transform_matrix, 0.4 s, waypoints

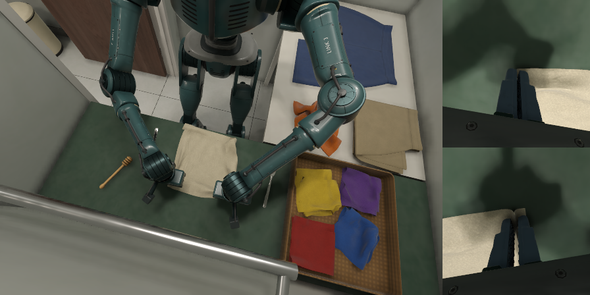R 519 -79 793, 1 0 -100, -6 -100 0, 7. L 540 135 819, 0 1 -100, -6 -100 -1, 2. Base. Camera 637 89 1530, -36 -2 -93, -17 99 5
right matrix: 0.998 -0.059 0.012 0.519 -0.059 -0.998 -0.001 -0.079 0.012 0.000 -1.000 0.793; gripper: 0.007
left matrix: 0.998 -0.060 -0.001 0.540 -0.060 -0.998 0.006 0.135 -0.001 -0.006 -1.000 0.819; gripper: 0.002
base: 0.000 0.000 0.000

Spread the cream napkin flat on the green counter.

right matrix: 0.998 -0.059 0.005 0.519 -0.059 -0.998 -0.002 -0.079 0.005 0.002 -1.000 0.792; gripper: 0.005
left matrix: 0.998 -0.060 -0.002 0.540 -0.060 -0.998 0.006 0.135 -0.002 -0.006 -1.000 0.818; gripper: 0.000
